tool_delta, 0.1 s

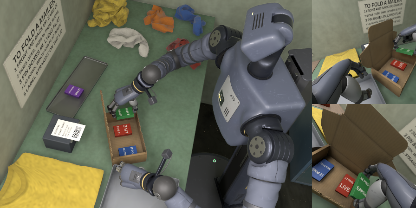R -44 1143 803, 0 100 1, -97 0 -25, 67, tips 15 6 125, 24 88 125, 6 88 125, -10 43 56, -22 42 51. L -3 1126 542, -3 88 48, 97 14 -21, 35, tips 15 -22 124, 24 -72 125, 7 -72 126, -10 -40 66, -21 -40 59. Base. Camera 1246, 6 80 60, 100 -7 0

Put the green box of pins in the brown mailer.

R542506502500500500485t501515500i500494500m500492499r500499500l501500500 L500500500500500500501t500500500i499500501m499500501r500500500l500500500 B500500500
